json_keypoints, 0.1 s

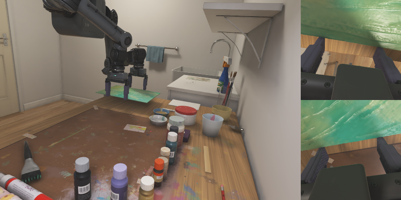R 381 -215 67, 0 -2 -100, 100 -1 0, 94. L 384 43 67, -1 2 -100, -100 1 1, 94. Base. Camera 835 -1030 332, -30 91 -29, 94 34 8
{"right": {"points": [380.6, -211.6, 187.4, 324.0, -214.0, 67.2, 438.0, -215.1, 67.6]}, "left": {"points": [384.9, 40.7, 187.0, 326.9, 43.9, 67.5, 440.9, 42.7, 66.6]}, "base": [0.0, 0.0, 0.000]}

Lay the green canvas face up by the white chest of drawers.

{"right": {"points": [380.8, -209.2, 188.9, 324.0, -208.8, 68.8, 438.0, -209.9, 69.0]}, "left": {"points": [383.5, 35.5, 188.3, 326.4, 36.4, 68.4, 440.4, 34.9, 68.2]}, "base": [0.1, 14.2, 0.000]}
